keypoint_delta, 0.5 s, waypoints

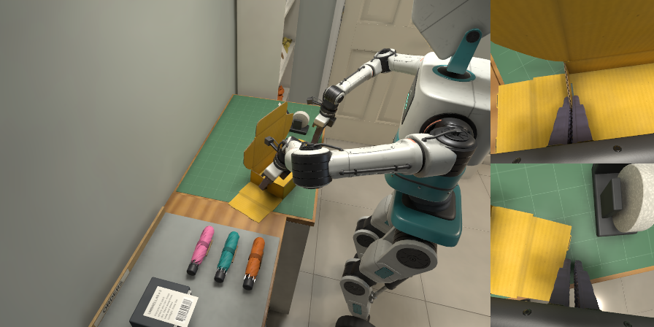R 328 837 1113, -13 99 11, 57 -2 82, 8. L 78 832 822, -32 92 25, 61 0 79, 3. Base. Camera 851, 1 66 75, 100 -1 0

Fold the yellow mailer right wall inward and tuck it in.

R523505485445482514456489516 L500510501505502503500502496 B500500500
